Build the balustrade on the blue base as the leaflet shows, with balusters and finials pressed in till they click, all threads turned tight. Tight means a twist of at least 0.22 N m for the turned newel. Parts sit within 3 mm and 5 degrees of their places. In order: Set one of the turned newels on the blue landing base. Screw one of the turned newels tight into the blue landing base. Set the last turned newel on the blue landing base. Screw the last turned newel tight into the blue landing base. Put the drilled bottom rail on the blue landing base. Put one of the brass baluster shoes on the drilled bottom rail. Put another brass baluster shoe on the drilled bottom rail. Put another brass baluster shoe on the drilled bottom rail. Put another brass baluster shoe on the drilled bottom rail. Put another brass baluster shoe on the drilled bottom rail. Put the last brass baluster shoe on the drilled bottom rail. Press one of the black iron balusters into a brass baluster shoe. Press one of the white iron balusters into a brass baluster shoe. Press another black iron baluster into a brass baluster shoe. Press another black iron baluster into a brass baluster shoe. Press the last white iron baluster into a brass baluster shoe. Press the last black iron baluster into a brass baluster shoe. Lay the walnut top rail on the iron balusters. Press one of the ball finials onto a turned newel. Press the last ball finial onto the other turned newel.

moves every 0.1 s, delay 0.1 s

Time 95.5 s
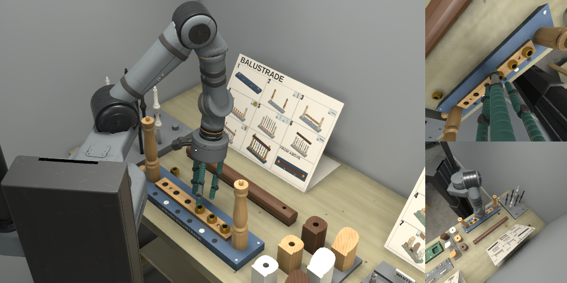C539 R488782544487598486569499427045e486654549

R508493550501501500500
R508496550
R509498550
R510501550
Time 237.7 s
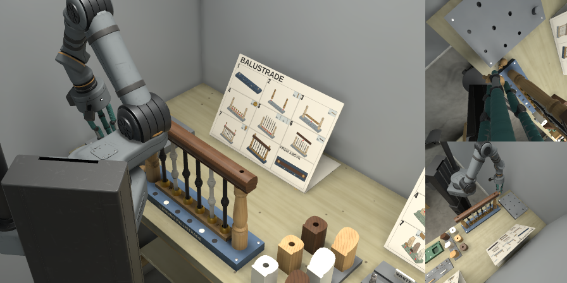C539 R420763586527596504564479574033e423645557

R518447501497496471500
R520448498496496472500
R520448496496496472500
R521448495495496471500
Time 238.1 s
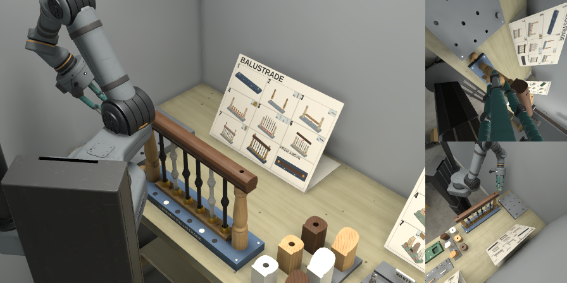C539 R428740586562579502547461579033e414642557

R522448493495497471500
R526457489495497472500
R531470485495497473500
R530484485495498477500
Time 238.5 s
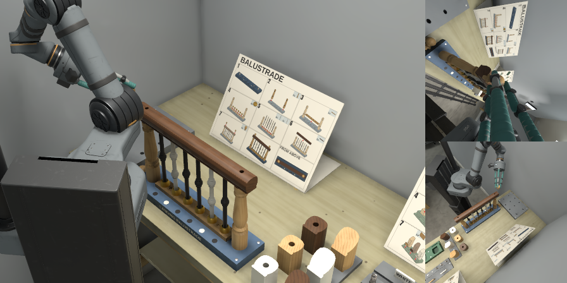C539 R437719582587549501526453584033e406641556

R522497488497499484500
R514505492498500490500
R507510495
R502509498
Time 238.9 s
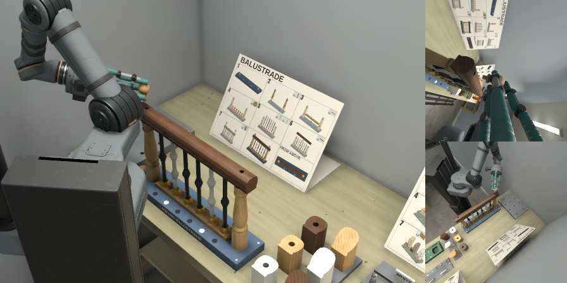C539 R447716577597525501511453587033e399647560

R501504500500500500500
R500501500
hold
hold
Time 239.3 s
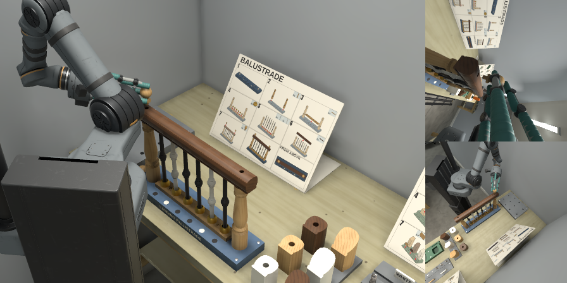C539 R448719576597524500511453588033e398649561

hold
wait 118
R499503499503500500500
R498507499505500500500
R498509499504500500500
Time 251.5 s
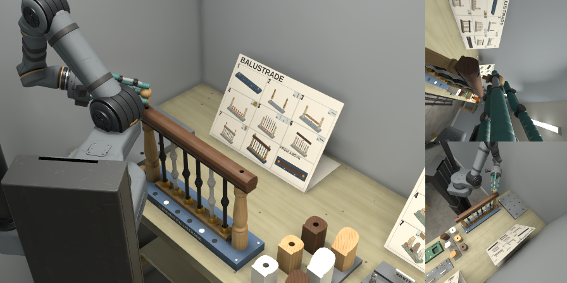C539 R448719576597524501511452587033e397649560

R499509500
R500509500
R500509500
R500508500
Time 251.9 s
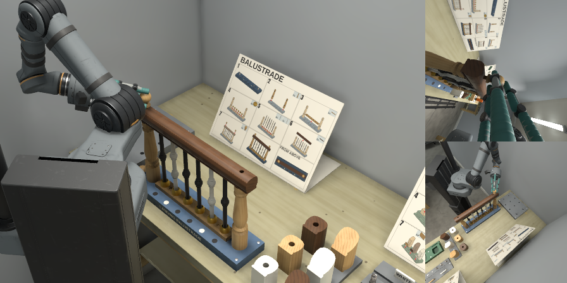C539 R447723576597524502511448585033e395652561

R500507500
hold
hold
R500505500499501501500
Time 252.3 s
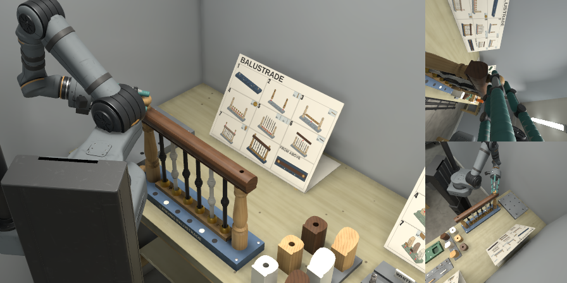C539 R447725576597523502510447584033e394654562

hold
hold
hold
R500501500
R500498500
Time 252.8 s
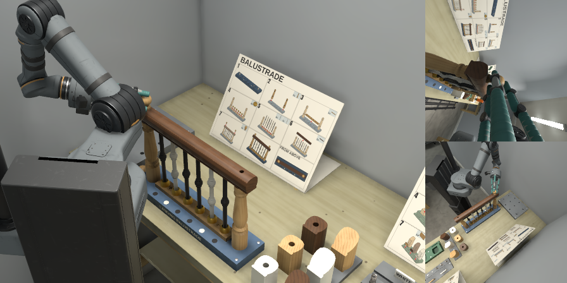C539 R447725576597523502511447584033e393654562

hold
R499498500
hold
hold
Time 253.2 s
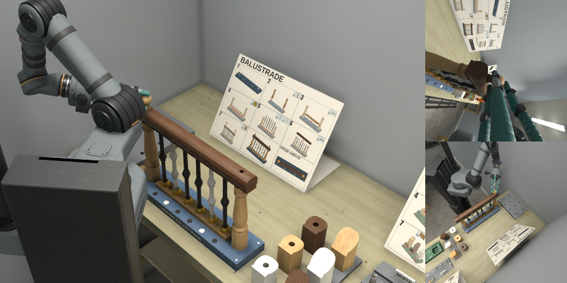C539 R447724576597524501512448585033e395653562

hold
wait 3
R500499500500500499510
R500500500500500499507
hold
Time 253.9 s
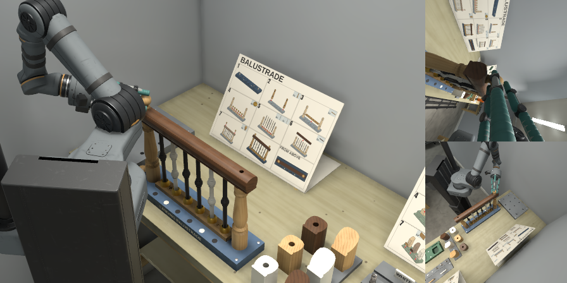C539 R447724576597524501512448584037e395653562

hold
hold
hold
R489493500
R480485499500500503500e502490490
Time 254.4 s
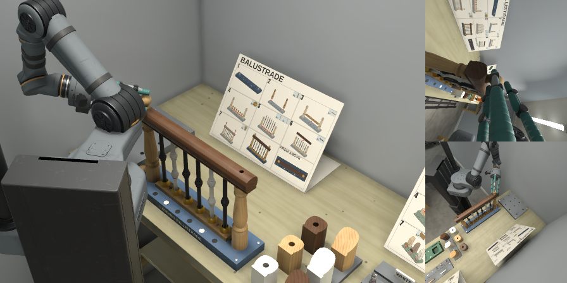C539 R447724576597523501512448585040e394653562

R479480499499500516500e534468476
R486478499499500531500e567453465
R496478499499500540500
R501480499499500543500
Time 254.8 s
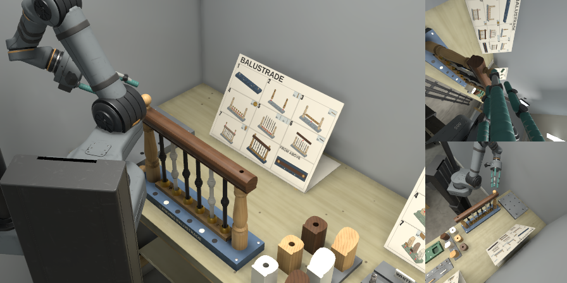C539 R439715576585553501527455585040e408640552

R500482500498501543500
R498481501498501543500
R498480501499501544500
R498481503500502541468
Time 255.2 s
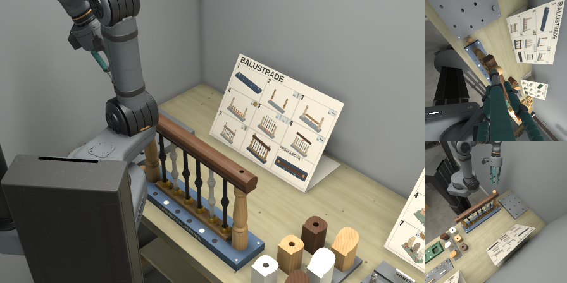C539 R439707576534594499549483585040e444630532

R496499513502508526500
R492520525502516512500
R489537528500520502500
R490545526500521498500
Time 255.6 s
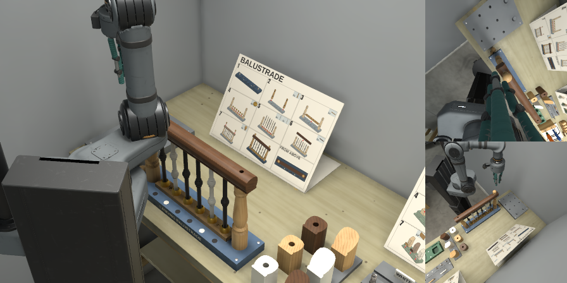C539 R436711584501600499568500573019e452630529

R492548522500521496500
R493547520501521497500
R493548521501521497500
R494549520501521497500
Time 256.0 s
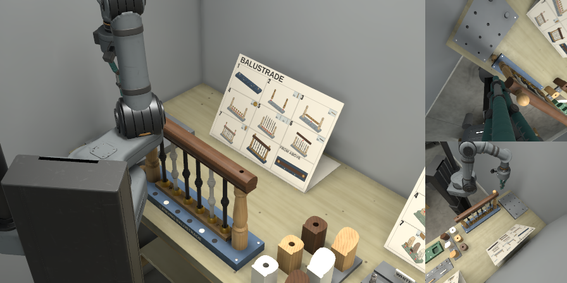C539 R434729593504600498586498552005e447632541

R497550516501522497500
R501552511501522496500e489518535
R506552506502522496500
R510552502502522497500
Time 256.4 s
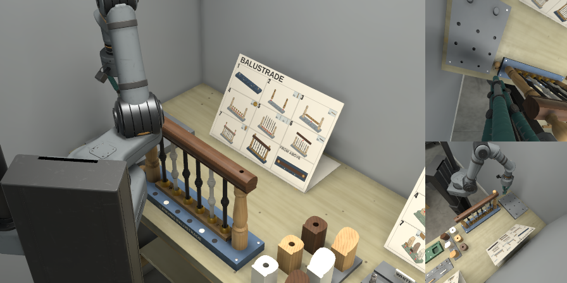C539 R433751600508600496597493521005e441638558

R513551498502521497500
R515551495502520497500
R514548493502519497500
R513543493502518497500
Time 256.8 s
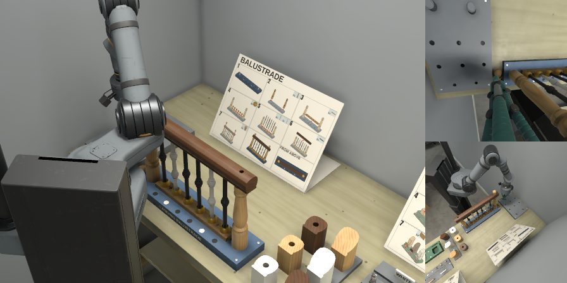C539 R439773599510599495599489490005e439648571

R510535494501513497500
R507526496501508498500
R504519498
R502514498501501500500
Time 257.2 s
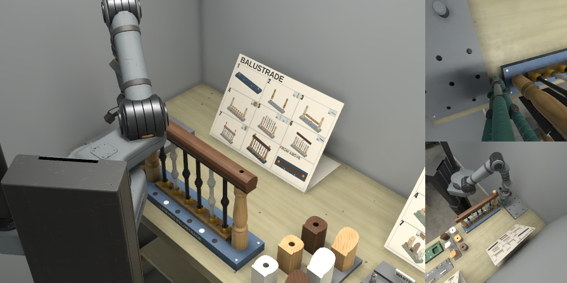C539 R443787597513599495595486472005e439659580

R501508499
hold
hold
hold
hold
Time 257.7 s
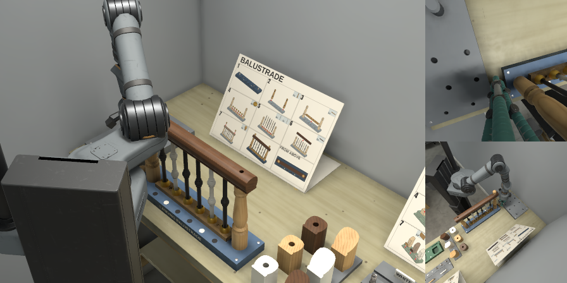C539 R443790597513599495595486472005e439662581

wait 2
R501507501
R502514501
R502517500
R502517499
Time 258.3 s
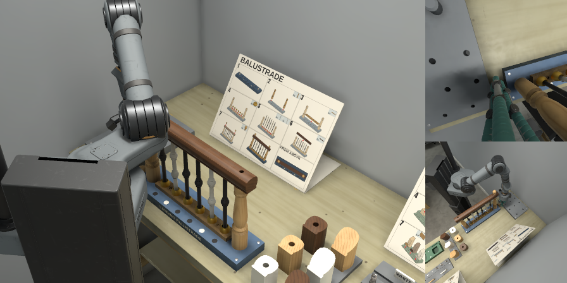C539 R444793597513599495595486472005e439664583

R502516499
R502515498
R499511497
R496506495
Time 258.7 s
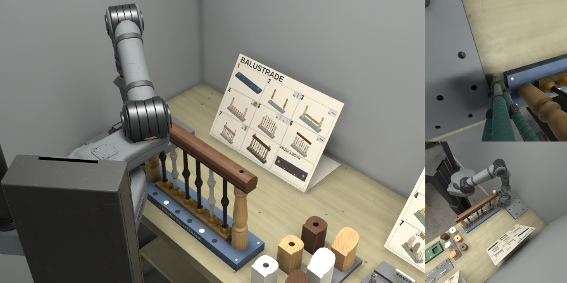C539 R444801597513599495595486472005e439671585

R494501494
R493500493
R493500494
R493500494
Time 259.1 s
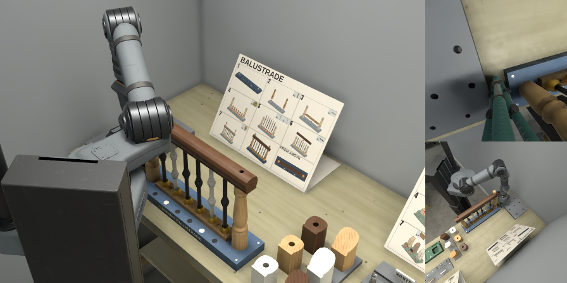C539 R442801594513599495595486472005e437672584

R493500494
R493500493
R493500493
R494500493
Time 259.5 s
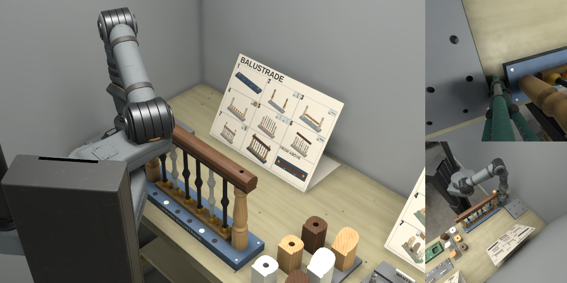C539 R439801591513599495595487472005e434671581

R494500493
R493500494
R493500494
R493500494
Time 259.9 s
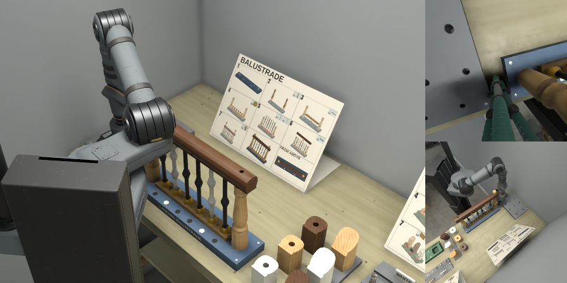C539 R436801589513599495595487472005e432671580

R494500494
R494500494
hold
hold
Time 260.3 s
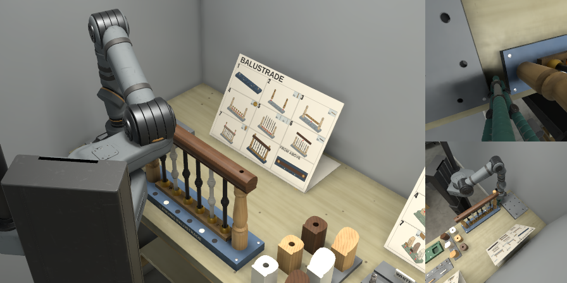C539 R433801586513599495595487472005e429671578

hold
R499491500
R497480501499500500540
R495474502499500501540
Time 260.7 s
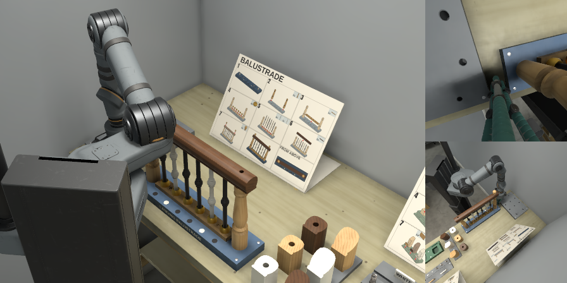C539 R433800586512599495595487472005e429670578

R494474502497500502540
R492476498494500505540
R487481494491501508539
R488494490492501508500
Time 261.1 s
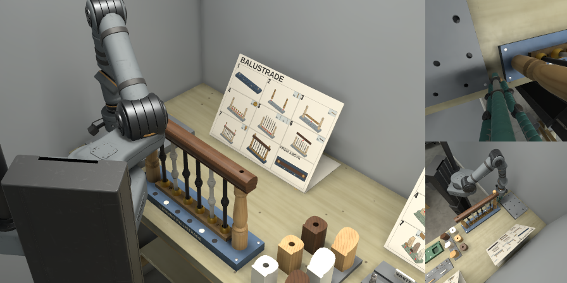C539 R430789586508599491596489472026e430659579

R493506489494500506500
R498511491497500503500
R500510495
R500506498
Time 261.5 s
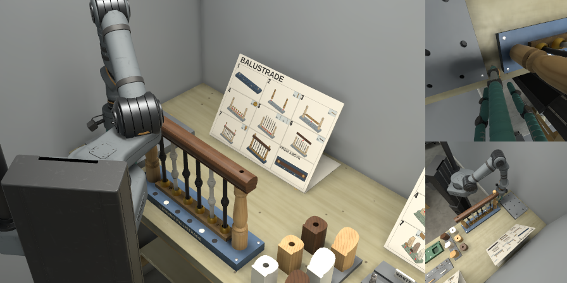C539 R427789582500598482596495472056e431660582

hold
hold
hold
hold
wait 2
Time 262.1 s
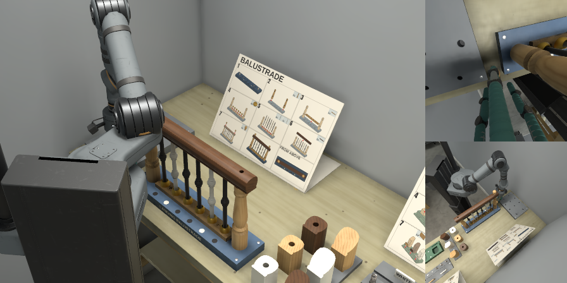C539 R427791582500598482596495472056e431661582

R501504499503500498492
R502507499506499497500
R502508499508499495500e487504492
R500508499508499496500e489505488
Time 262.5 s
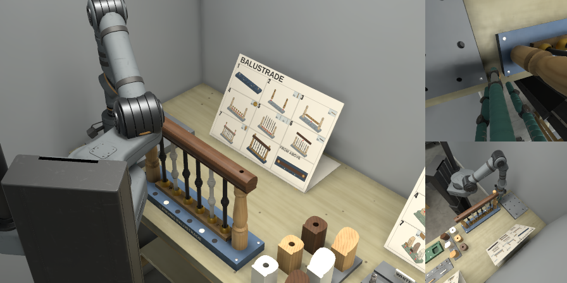C539 R428793581503599488596494473048e429661582

R499509498505500498500
R500509498503500499500
R501510499
R500510499
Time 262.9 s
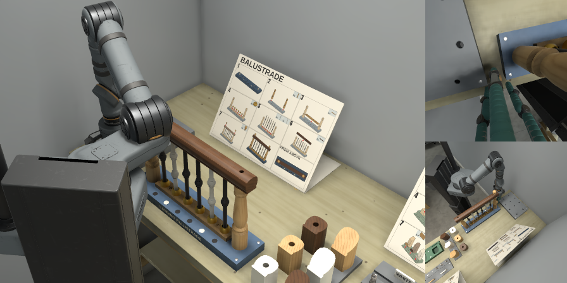C539 R427797581506600495596493473048e427665576

R500509500
R501508500500501500471
R501505500
hold
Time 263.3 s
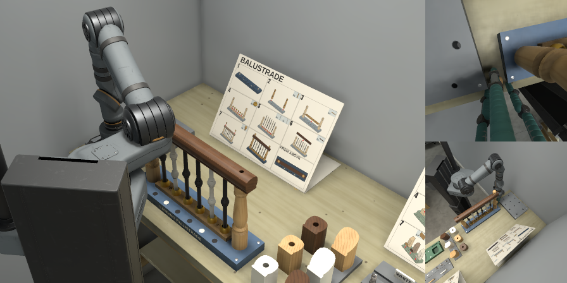C539 R427800581506600495596492472045e427669576

hold
hold
hold
R500488500
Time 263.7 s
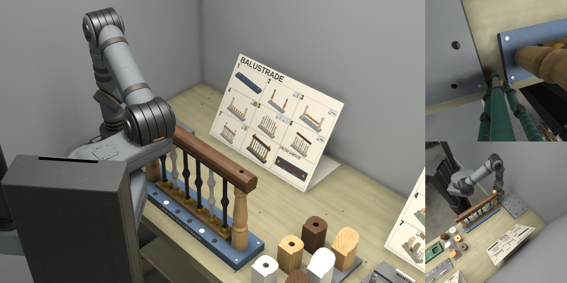C539 R427801581506600495596493472032e427669576

R501476500
R501468500
R502466503499501500500
R508468516496508499500
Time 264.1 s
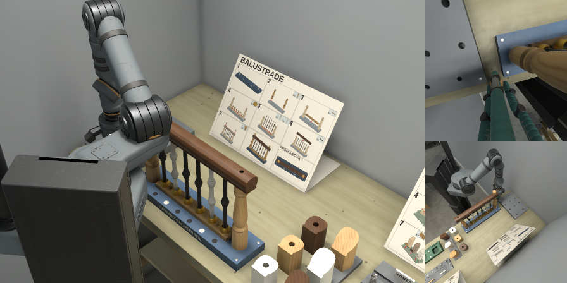C539 R428788581506600495596493472031e429657574

R513474530492515498500
R517480541490520499500
R521483544490523499500
R526481541488527497500
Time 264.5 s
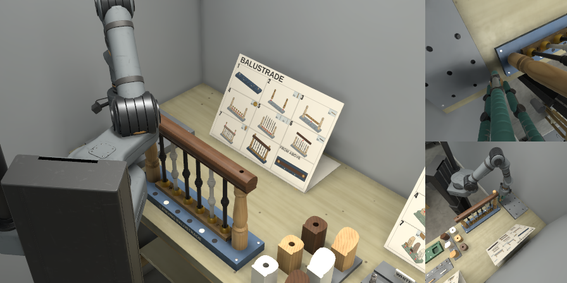C539 R434779594504598482586488451031e435654579

R530478533487529494500
R535474513486529490500
R539471493486528487500
R539470476486524486500
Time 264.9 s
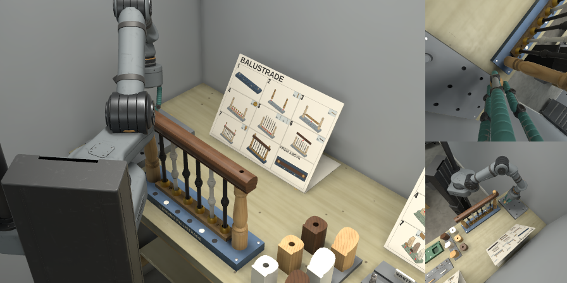C539 R448768604502592462557468425031e445660588

R536471467486521486500
R534472464487519486500
R533472464487519486500
R533473464486519487500
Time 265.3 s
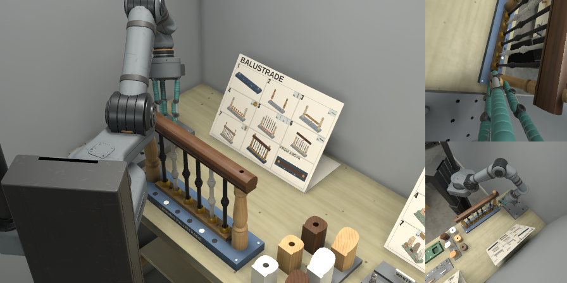C539 R463756590504583445524446419031e453658586

R534472464486519487500
R534472464486519487500
R533472464486519486500
R533472464486518486500
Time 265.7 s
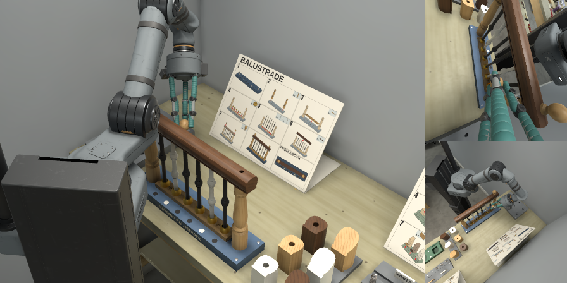C539 R477744574500571429490430429031e462656582

R532473465487518487500
R532473464487519487500
R533473463486519486500
R531475462485517485500
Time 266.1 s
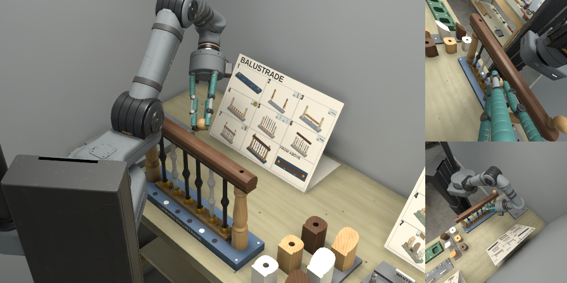C539 R491732559491558419458424450031e474656577

R528477459485515485500
R526479456485514483500
R524482453484513482500
R522485451483510482500
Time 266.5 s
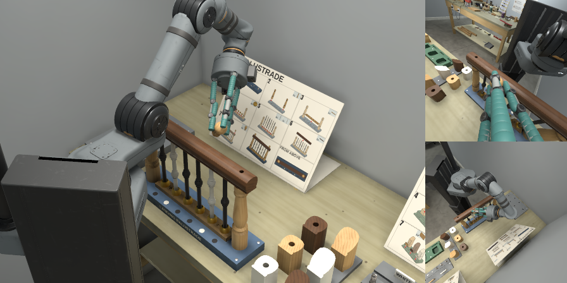C539 R503722541483543412432430479031e486656569

R520487450483509481500
R518489452484508482500
R516491455485507483500
R512495465488505487500
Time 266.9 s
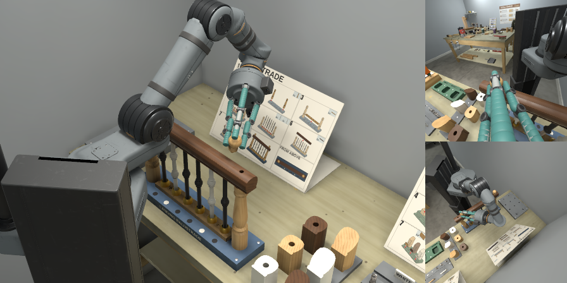C539 R511717519479526406415448505031e495656562

R509499475492503491500
R505505487495501495500
R502509495498501497500
R500507499
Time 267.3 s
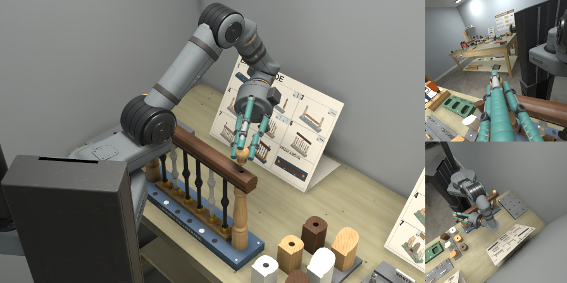C539 R514717510477518404409460514031e502658557

hold
hold
hold
hold
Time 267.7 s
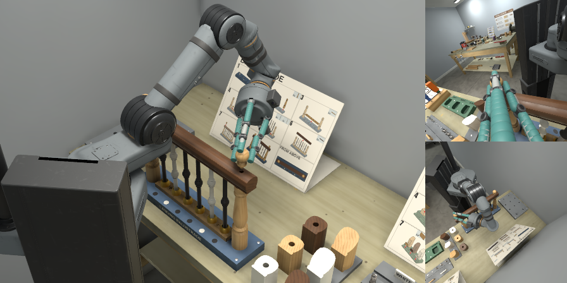C539 R514718510477518404409461514031e502659557

hold
hold
hold
R500505500499500500500
R500509499499500499500
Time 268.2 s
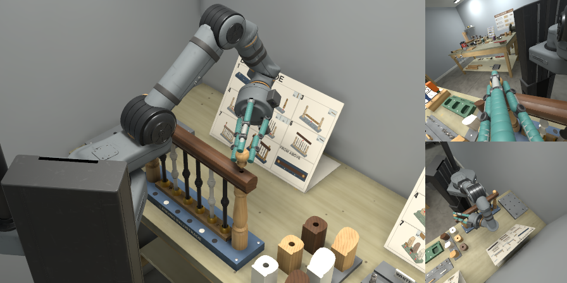C539 R514718510477518404409461514031e502659557

R500509500
R500508500
R500508500
R500508500
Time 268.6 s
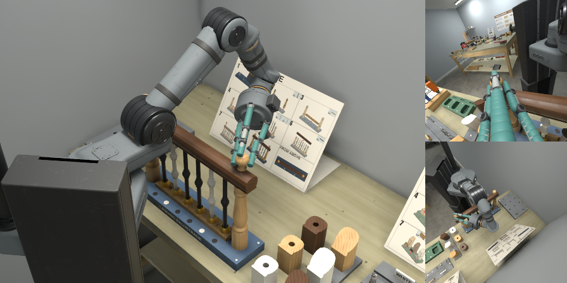C539 R514722510477517404409462515031e504662559

R500507500
R500506500
R500506500
hold
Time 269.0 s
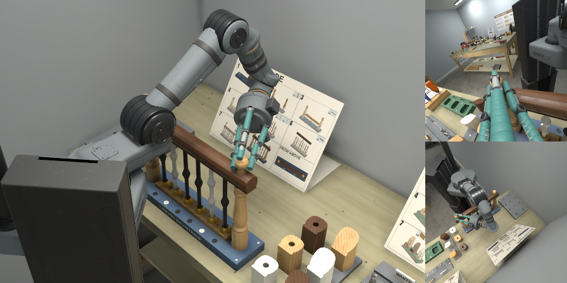C539 R514724509477517404409462515031e505664560

hold
R501500500
R500496500
R500495500
